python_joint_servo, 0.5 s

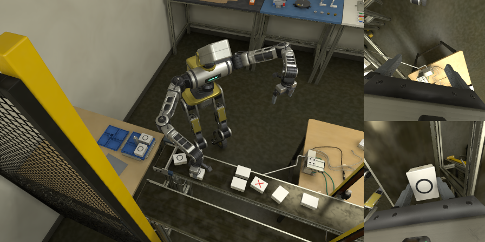R joints 82 46 -82 65 -96 90 -24, 548 -351 36, 0 0 -100, 68 -73 0, 59. L joints 127 50 -106 89 -67 103 -142, 450 280 257, 0 0 -100, 0 100 0, 110. Torso joints 404. Base. Camera 1164 -622 1456, -57 20 -80, 43 90 -8
right.servo_j([1.433, 0.807, -1.423, 1.135, -1.676, 1.577, -0.425])
right.gripper.move(0.059)
left.servo_j([2.208, 0.873, -1.844, 1.550, -1.174, 1.801, -2.474])
left.gripper.move(0.110)
torso.move(0.404)
base.move(0.000, 0.000, 0.000)

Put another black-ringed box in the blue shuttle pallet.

right.servo_j([1.515, 1.072, -1.370, 1.403, -1.621, 1.716, -0.420])
right.gripper.move(0.050)
